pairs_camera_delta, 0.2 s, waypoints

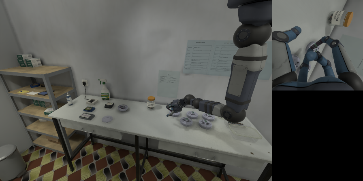R 296 159 1044, -27 39 88, 48 -74 47, 30, tips 0 -67 146, 26 0 153, 0 -21 94, -34 -1 155. Base. Camera 693, -2 -92 -40

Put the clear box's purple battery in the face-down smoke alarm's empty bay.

position x=+0 y=+0 z=+0 grip=-1 thumb thumb_x=+0 thumb_y=+0 thumb_z=+0 index index_x=-14 index_y=+0 index_z=-5 middle middle_x=+0 middle_y=+0 middle_z=+0 ring ring_x=+15 ring_y=+0 ring_z=-3 | base forward=+5 left=+63 turn_left=+0.0
